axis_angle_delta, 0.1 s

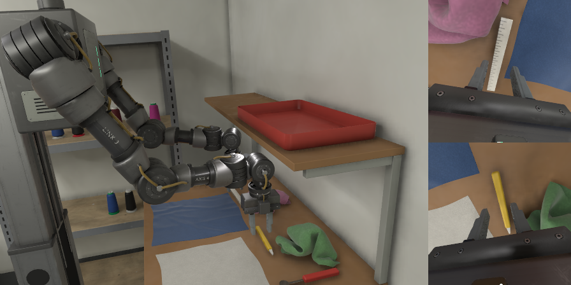R 556 -174 41, 0 0 -100, 100 -5 0, 41. L 566 137 41, 0 0 -100, -100 -2 0, 43. Base. Camera 258 -959 592, 20 93 -30, 97 -23 -7

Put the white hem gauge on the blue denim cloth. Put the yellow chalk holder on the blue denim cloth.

right position: 0.1 0.0 -0.2; gripper: 3.8
left position: 0.1 0.1 -0.2; rotation: 0.00 0.04 1.00 0.1; gripper: 3.9
base: 0.0 0.0 0.0
